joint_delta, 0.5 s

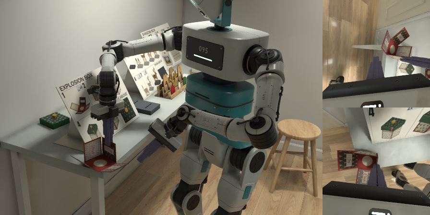R joints 78 29 -87 87 -100 87 140, 500 -133 79, 0 0 -100, -99 -15 0, 0. L joints 60 36 -94 119 28 -55 -39, 431 -10 41, 45 -46 -76, 53 -55 65, 0. Torso joints 391. Base. Camera 1179 1036 802, -58 -72 -39, -79 62 3

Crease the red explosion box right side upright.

R496564496572474452323500
